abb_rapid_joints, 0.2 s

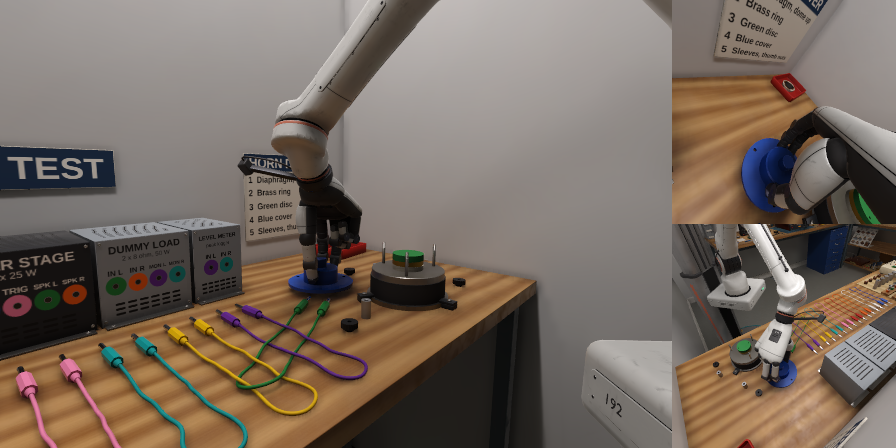R joints 38 31 99 -65 55 88, 483 -476 843, -1 0 -100, -28 -96 0, 61, tips 22 26 177, 34 108 178, 9 108 178, -14 57 86, -30 57 77. Torso joints 465. Base. Camera 422 260 1038, 4 -99 -14, -100 -4 0
MoveAbsJ [37.7,31.3,98.6,-64.7,55.3,87.9], vmax, fine, tool0;
g_MoveTo 60.8;
Set_thumb [21.6,25.9,176.5];
Set_index [33.7,108.1,178.0];
Set_middle [8.6,107.9,177.7];
Set_ring [-13.7,57.3,85.9];
Set_little [-29.9,57.0,77.3];
Set_torso [464.9];
Set_base [0.0,0.0,0.0];

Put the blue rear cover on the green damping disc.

MoveAbsJ [37.8,28.0,97.1,-62.8,60.1,82.7], vmax, fine, tool0;
g_MoveTo 45.9;
Set_thumb [23.5,57.0,169.5];
Set_index [31.8,91.0,175.0];
Set_middle [8.6,91.9,173.7];
Set_ring [-13.7,58.1,82.9];
Set_little [-29.8,57.8,75.0];
Set_base [0.0,0.1,0.0];
